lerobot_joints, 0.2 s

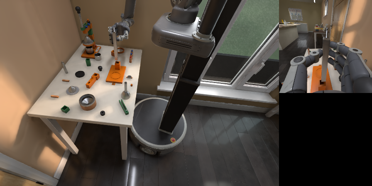R joints 35 68 2 102 -95 -112 135, 432 12 1015, -11 99 -7, 99 12 1, 14, tips 0 -19 174, 30 19 177, 0 19 177, -30 18 177. Torso joints 916. Base. Camera 14 766 1426, 18 -65 -74, -93 -35 8
{"j1.pos": 34.7, "j2.pos": 67.6, "j3.pos": 1.9, "j4.pos": 102.1, "j5.pos": -94.5, "j6.pos": -111.7, "j7.pos": 135.0, "grip.pos": 9, "thumb_x.pos": 0.0, "thumb_y.pos": -18.6, "thumb_z.pos": 174.0, "index_x.pos": 30.3, "index_y.pos": 18.9, "index_z.pos": 176.7, "middle_x.pos": 0.0, "middle_y.pos": 18.6, "middle_z.pos": 177.0, "ring_x.pos": -30.3, "ring_y.pos": 18.3, "ring_z.pos": 176.7, "t1.pos": 916.1, "forward.pos": 0.0, "left.pos": 0.0, "turn_left.pos": 0.0}

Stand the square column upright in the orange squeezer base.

{"j1.pos": 34.8, "j2.pos": 68.9, "j3.pos": 1.3, "j4.pos": 101.6, "j5.pos": -95.1, "j6.pos": -111.8, "j7.pos": 133.9, "grip.pos": 0, "thumb_x.pos": 0.0, "thumb_y.pos": 8.8, "thumb_z.pos": 160.6, "index_x.pos": 30.3, "index_y.pos": 3.8, "index_z.pos": 171.6, "middle_x.pos": 0.0, "middle_y.pos": 2.6, "middle_z.pos": 170.9, "ring_x.pos": -30.3, "ring_y.pos": 2.5, "ring_z.pos": 169.9, "t1.pos": 916.1, "forward.pos": 0.0, "left.pos": 0.0, "turn_left.pos": 0.0}
